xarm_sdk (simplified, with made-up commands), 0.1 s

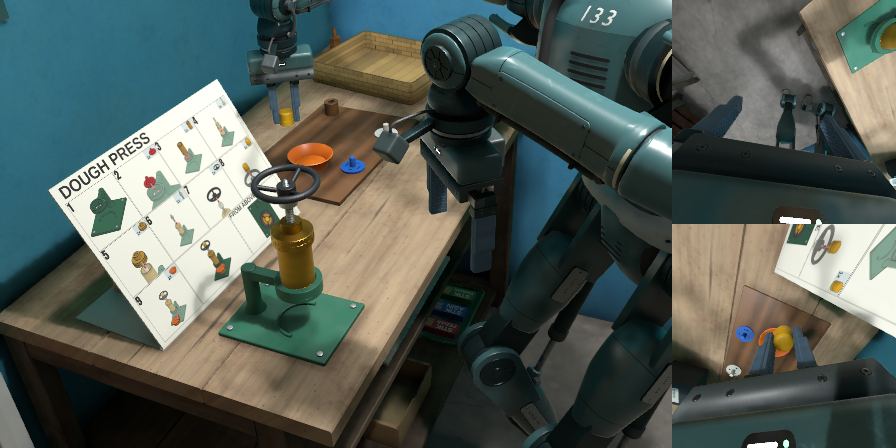R 456 -368 166, 1 -1 -100, 99 -13 1, 25. L 376 225 275, 0 0 -100, 0 -100 0, 110. Base. Camera 660 873 767, -18 -81 -56, -96 27 -8
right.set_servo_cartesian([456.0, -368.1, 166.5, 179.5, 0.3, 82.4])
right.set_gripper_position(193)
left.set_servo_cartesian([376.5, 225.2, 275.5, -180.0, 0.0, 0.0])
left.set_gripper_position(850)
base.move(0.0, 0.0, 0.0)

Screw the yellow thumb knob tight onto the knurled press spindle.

right.set_servo_cartesian([454.0, -337.4, 196.5, 180.1, 0.6, 106.9])
right.set_gripper_position(12)
left.set_servo_cartesian([376.7, 225.2, 275.4, -180.0, 0.0, 0.0])
